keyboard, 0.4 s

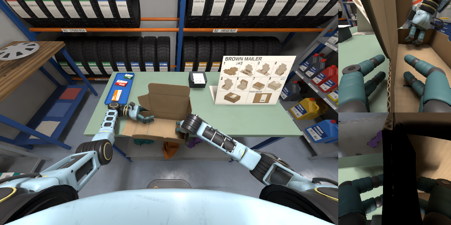R 100 605 310, 4 92 39, -99 -1 12, 3, tips 19 -9 108, 19 10 107, -19 10 108, -19 -9 108. L -102 568 383, 98 17 -4, -5 3 -100, 34, tips 19 25 131, 19 -25 131, -19 -25 131, -19 26 131. Base. Head 0 55. Camera 1489, 0 82 57, 100 0 0

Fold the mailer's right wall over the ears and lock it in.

R> x3 L> a49 r5 w7 q4 j2 x1
